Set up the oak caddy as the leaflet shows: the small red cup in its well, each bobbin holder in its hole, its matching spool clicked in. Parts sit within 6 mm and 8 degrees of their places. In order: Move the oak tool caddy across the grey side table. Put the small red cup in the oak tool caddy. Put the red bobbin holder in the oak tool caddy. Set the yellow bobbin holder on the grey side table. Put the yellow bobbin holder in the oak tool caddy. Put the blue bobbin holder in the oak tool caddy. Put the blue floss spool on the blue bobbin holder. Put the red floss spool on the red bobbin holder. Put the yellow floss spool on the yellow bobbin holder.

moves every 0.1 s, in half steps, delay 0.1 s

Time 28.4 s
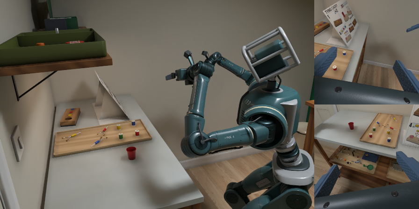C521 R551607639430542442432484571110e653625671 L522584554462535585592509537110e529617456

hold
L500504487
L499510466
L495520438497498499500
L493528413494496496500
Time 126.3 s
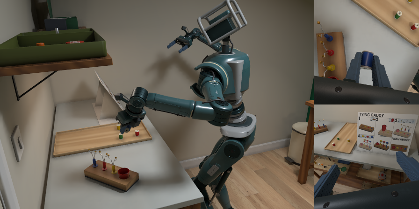C521 R524576711424542450440484578110e629593732 L460627505462582542574499568020e554597478

L463504449512466516500e514520502
L456508444511468515500e505514502
L443516441508472512500e483508501
L433522443505480511500e463504502
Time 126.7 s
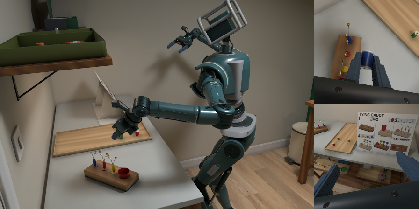C521 R524576711424542450440484578110e629593732 L451628494444574538556499583020e556600478

L442528461e457504503
L459528484501496502500
L479518499
hold
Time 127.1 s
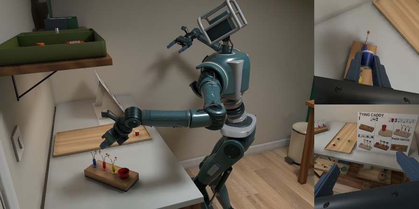C521 R524576711424542450440484578110e629593732 L441634488439571536550499587020e549601479

L500500500
L500500500
L496500502
L481504511500502500500
L461508521501504497500
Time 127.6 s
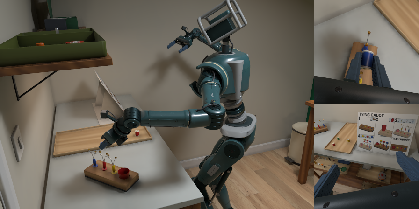C521 R524576711424542450440484578110e629593732 L440634488439571536550499587020e548601479

L441514530503506496500
L433520536504506494500
L446524530
L467522520
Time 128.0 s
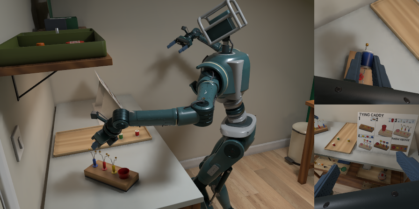C521 R524576711424542450440484578110e629593732 L429637494443572539553496585020e536597481

L488514508
hold
L500500500500502500500
hold
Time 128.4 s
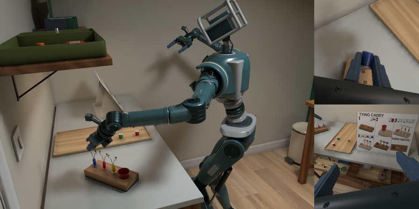C521 R524576711424542450440484578110e629593732 L425640496443572539553496585020e531596482

hold
L500506500
L500510500
L500514500
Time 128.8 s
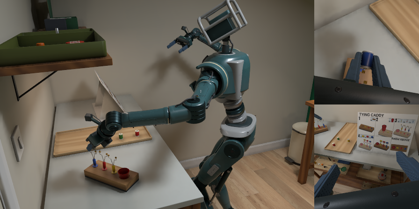C521 R524576711424542450440484578110e629593732 L425641496443572540554496584020e531596482

L500512500
L500508500
hold
hold
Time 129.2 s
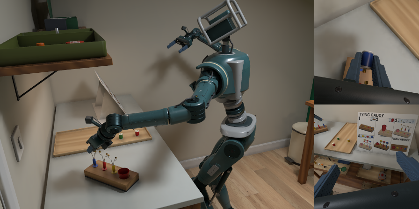C521 R524576711424542450440484578110e629593732 L425643496443572540554496584020e531596482

hold
L500508500
L501516502
L501518502
L501516502
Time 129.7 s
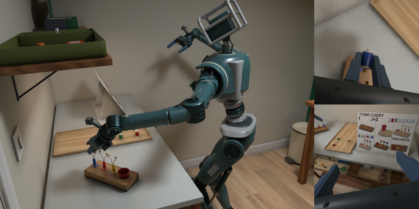C521 R524576711424542450440484578110e629593732 L425645496444572540554496584020e531596482

L502520499
L502524499
L501526497
L501524497
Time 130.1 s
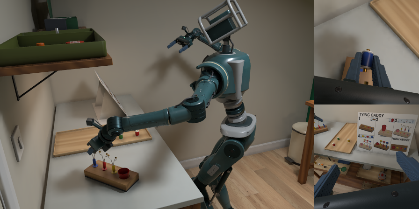C521 R525576711424542450440484578110e629593732 L425645497442571540554496584020e531596482

L501514497
L501504497
L501494497
L501484497e500506500
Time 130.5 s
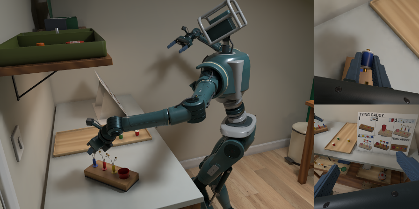C521 R524576711424542450440484578110e629593732 L425645497443572540554496584020e531596482

L501484497
hold
hold
hold
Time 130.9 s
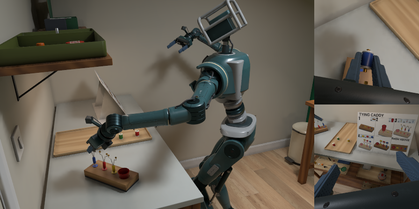C521 R524576711424542450440484578110e629593732 L425643496443572540554496584020e531597482

L503504501498498501500
L504508503495494503500
L504510503495494503500
L504510503495496503518
hold
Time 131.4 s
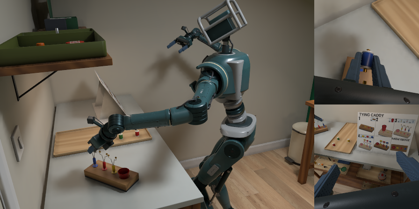C521 R524576711424542450440484578110e628593732 L426644497441572537552499586020e533597482

hold
hold
L500498500
L505488497
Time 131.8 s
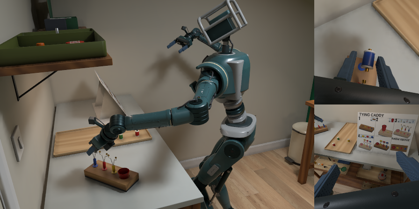C521 R524576711424542450440484578110e629593732 L426645497440572535551500586038e534597481

L512474492
L523458487
L528448484499498498500
L526450485
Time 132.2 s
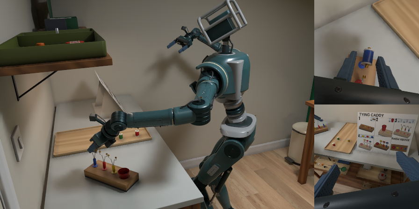C521 R524576711424542450440484578110e629593732 L428640495440572535551500586038e536597481

L519460489
L510478493
hold
hold
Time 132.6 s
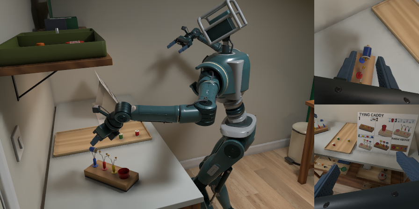C521 R524576711424542450440484578110e629593732 L433631493440572534550500587038e540597480

hold
L506480499
L514460502500500500514e508504498
L526444521498500496500e513506498
L530442545496498491500
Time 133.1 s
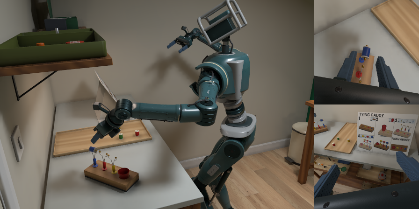C521 R524576711424542450440484578110e628593732 L434627493440573534550500586040e541597479

L529462566491494482500
L524492575487490473500
L517510578485488467500
L515518575485488467500
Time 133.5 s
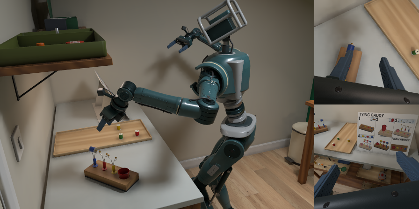C521 R524576711424542450440484578110e629593732 L440620505448581528547500588052e540595479

L514520575485490467500
L515522573487490468500
L515522573487490468500
L515522573488488466500
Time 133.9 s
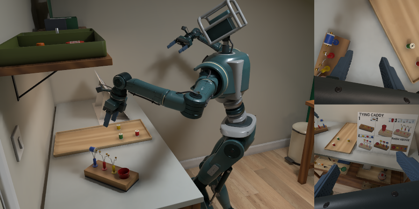C521 R524576711424542450440484578110e629593732 L443624520467593514539500592052e528590483

L512522572488488466500
L512522572488490466500
L515522573490490465500
L515522573491488467500
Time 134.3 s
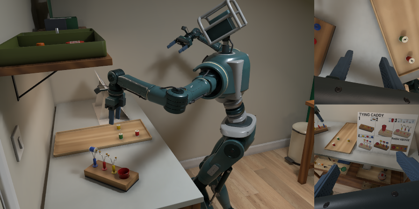C521 R524576711424542450440484578110e629593732 L446628535490599503532500595052e512588491

Re498500501 L514522571491488467500e435490559
L514522571493490466500e438488565
L515520573493490466500
L516522572493490466500
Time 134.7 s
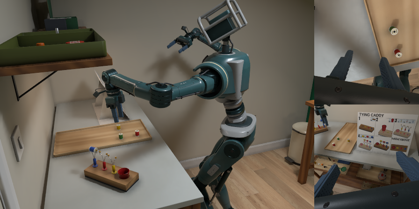C521 R524576711424542450440484578110e628593732 L449633550514599497524500597052e498586504

L516526570494490465500
L516532567494488465500
L520540566494488465500
L523548562495490467500
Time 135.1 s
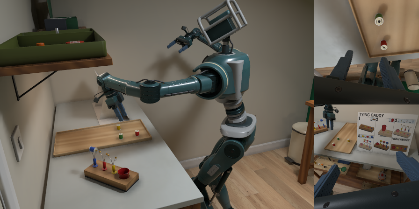C521 R524576711424542450440484578110e628594732 L453638565539592494516500599052e488588519

L528562551497492475500
L530570539499494485500
L526562521501498493500
L518546509501500497500
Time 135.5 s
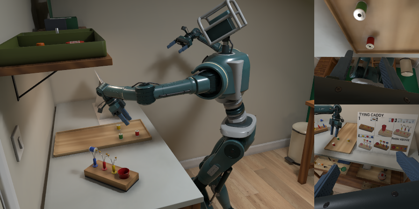C521 R524576711424542450440484578110e628594732 L458651576556583494509501600052e483595530

L510524502
hold
L500500500
hold
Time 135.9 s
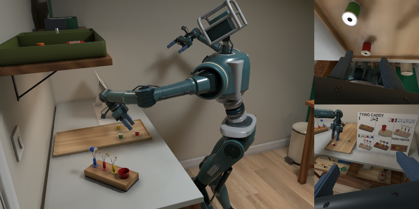C521 R524576711424542450440484578110e628594732 L461657577557582495509500600052e484597530

L502502499500500500484
L508516498
L519532498
L525542497
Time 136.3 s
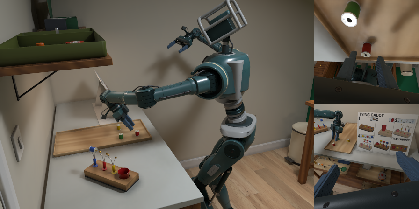C521 R524576711424542450440484578110e628594732 L462659577557582495509500600036e484598529

L527544496
L522534496
L517526499
L509514500
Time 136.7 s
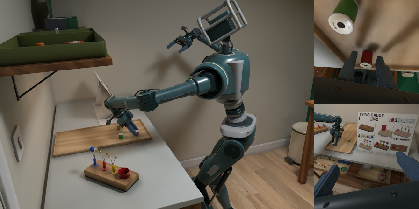C521 R524576711424542450440484578110e628594732 L467667576557582495509500600036e485601527

hold
hold
L500498500500500500464
hold
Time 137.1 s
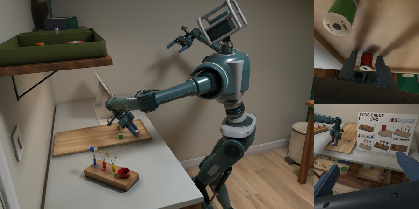C521 R524576711424542450440484578110e628594732 L468668576557582495509500600036e485602526

hold
hold
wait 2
L500498500
L500490500
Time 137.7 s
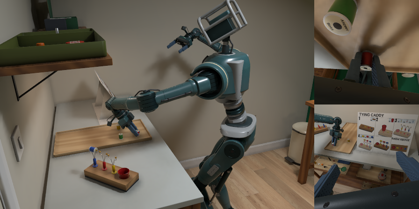C521 R524576711424542450440484578110e628594732 L468668576557582495509500600020e485601526

L500478500
L500462500
L500454500
L500458500
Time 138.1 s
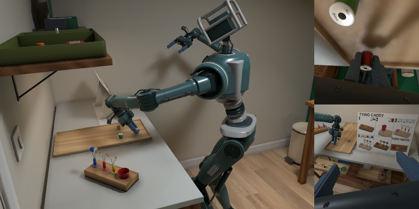C521 R524576711424542450440484578110e628594732 L468663576557582495509500600020e486600525

L500470500
L500482500
hold
hold
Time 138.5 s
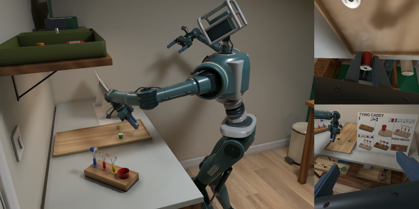C521 R524576711424542450440484578110e628594732 L468657576557582495509500600020e486597524

hold
L501480497
L499458489501500502500
L497436470502502508500
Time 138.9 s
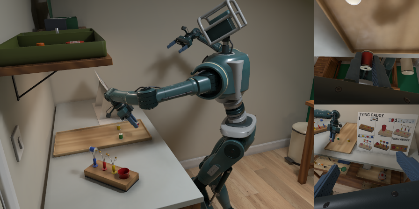C521 R524576711424542450440484578110e628594732 L468654576557582495510500600020e486597524

L497428451501504515500
L494436436503506525500
L495452434504508531500
L495466434505510533500
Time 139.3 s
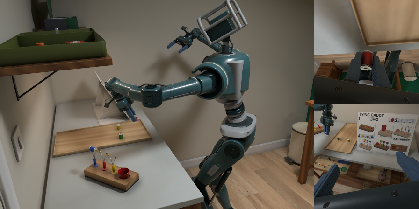C521 R524576711424542450440484578110e628594732 L467641565545589495513499599020e491591514

L495472434505510533500
L493478435506510535500
L492478433506510537500
L494482432506510535500
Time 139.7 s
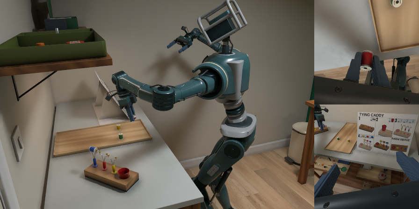C521 R524576711424542450440484578110e628594732 L466635551520598496520500598020e503589499

L494484432507510534500
L494484432507510534500
L494484432509510533500
L493486430510510535500
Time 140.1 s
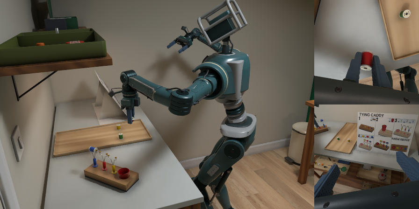C521 R524576711424542450440484578110e628594732 L464632537495600501527500596020e519589487

Re499500498 L493488430510510535500e598518464
L495490429510510535500e598526473
L496492431512510534500
L496494431513510532500
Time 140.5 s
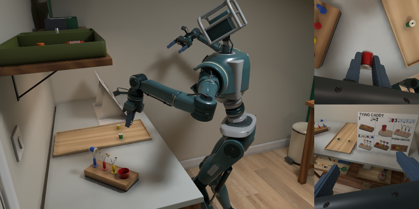C521 R524576711424542450440484578110e628594732 L463629523471595511535500594020e539593480

L493492430514510533500
L493494430514510533500
L493494430514508533500e570542507
L493496430514510533500e556548511
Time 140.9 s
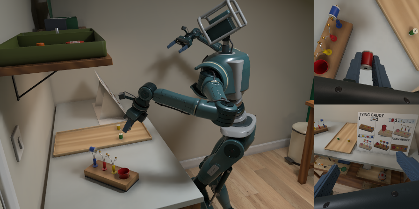C521 R524576711424542450440484578110e628594732 L462628508450584523541500591020e558598478

L495498429515510533500e544550514
L494500426515510533500e529550515
L490504423515510531500e511550515
L481516423513508523500e487542510
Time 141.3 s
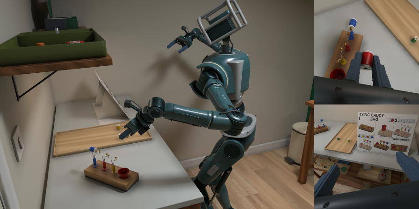C521 R524576711424542450440484578110e628594732 L460627493434567536548500588020e568609481

L474524426510504515500e469530506
L471530454503502507500
L474532483
L484520499
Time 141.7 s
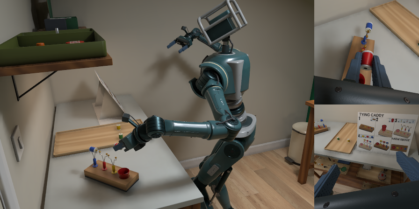C521 R524576711424542450440484578110e628594732 L455632481430558542551500586020e564615482

L494508501
hold
hold
L488500508
L473502517499500503500
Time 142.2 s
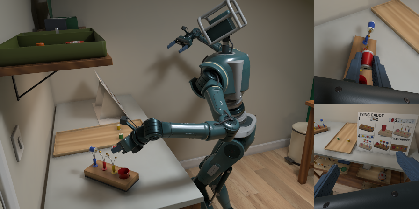C521 R524576711424542450440484578110e628594732 L453634481430558541550500586020e562615482

L455506530
L445508537500500504500
L447514534500502504500e462500500
L456518528e466506503
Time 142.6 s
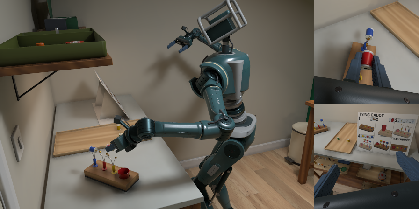C521 R524576711424542450440484578110e628594732 L445635486429557541551501586020e557614482

L468518517499500503500
L481516511
L492510506
hold
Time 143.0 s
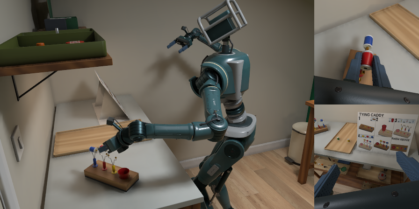C521 R524576711424542450440484578110e628594732 L438639491428556541551503586020e551615482

hold
hold
L499506498
L499510498
L499514498
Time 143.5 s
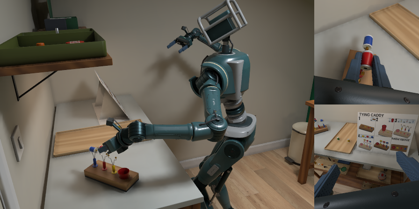C521 R524576711424542450440484578110e628594732 L438640491428556541551503586020e551615482

L500514500
hold
L500502500
hold
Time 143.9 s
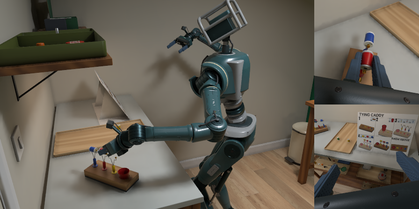C521 R524576711424542450440484578110e628594732 L437642491428555541551502586020e551616482

hold
L499508498
L499516498
L500520500
L500516500
